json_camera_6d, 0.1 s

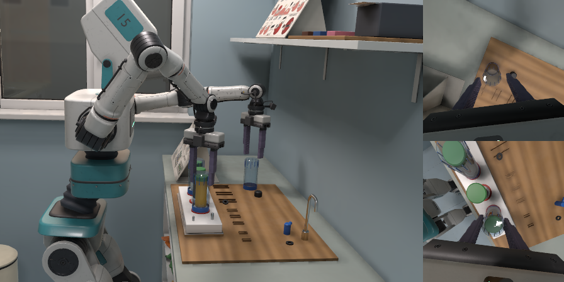R -31 129 1536, -5 97 22, 89 14 -44, 57. L 174 51 1917, -4 98 21, 63 19 -75, 73. Base. Camera 619, 5 -98 -22
{"right": {"position": [-0.031, 0.129, 1.536], "rotation": [0.460, -0.175, 0.871, 0.887, 0.141, -0.440], "gripper": 0.057}, "left": {"position": [0.174, 0.051, 1.917], "rotation": [0.773, -0.105, 0.625, 0.633, 0.191, -0.750], "gripper": 0.073}, "base": [0.000, 0.000, 0.000]}

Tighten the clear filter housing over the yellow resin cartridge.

{"right": {"position": [-0.031, 0.129, 1.536], "rotation": [0.482, -0.163, 0.861, 0.874, 0.156, -0.459], "gripper": 0.052}, "left": {"position": [0.174, 0.051, 1.916], "rotation": [0.774, -0.105, 0.625, 0.632, 0.192, -0.751], "gripper": 0.073}, "base": [0.000, 0.000, 0.000]}
